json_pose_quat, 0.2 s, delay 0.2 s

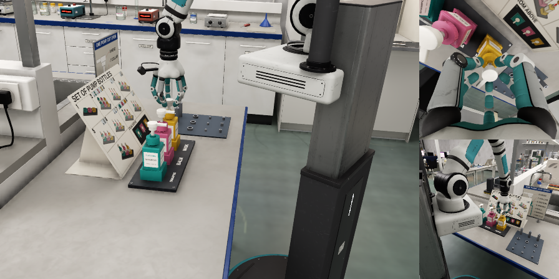R 473 173 184, 0 -1 -100, 25 -97 1, 44, tips 0 -30 147, 29 -9 146, 18 24 146, -17 24 147, -29 -10 147. Base. Camera -443 1093 633, 56 -71 -42, -77 -63 4
{"arm": {"position": [0.473, 0.173, 0.184], "rotation": [0.003, 0.992, 0.128, 0.000], "gripper": 0.044, "thumb": [0.000, -0.030, 0.147], "index": [0.029, -0.009, 0.146], "middle": [0.018, 0.024, 0.146], "ring": [-0.017, 0.024, 0.147], "little": [-0.029, -0.010, 0.147]}, "base": [0.000, 0.000, 0.000]}

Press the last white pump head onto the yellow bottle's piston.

{"arm": {"position": [0.471, 0.172, 0.218], "middle": [0.018, 0.025, 0.146], "little": [-0.028, -0.009, 0.147]}}
